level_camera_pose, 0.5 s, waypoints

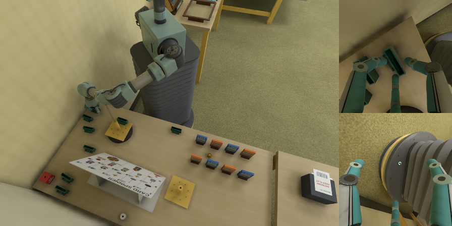R -104 1414 1275, 32 87 -38, -2 -39 -92, 142, tips 0 -82 147, 71 41 147, -71 41 147. L -542 1048 702, -14 99 5, 33 0 95, 46, tips 0 31 147, 26 -15 147, -26 -15 147. Base. Camera 1820, -1 85 53, 100 1 0
R474853569532587462498461408142t500500500i500500500m500500500 L365762425486599505533500595046t500500500i500500500m500500500 B500500500

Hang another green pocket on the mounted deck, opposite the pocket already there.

L365762425486599505533500595022t500489500i491505500m509505500 B500501500
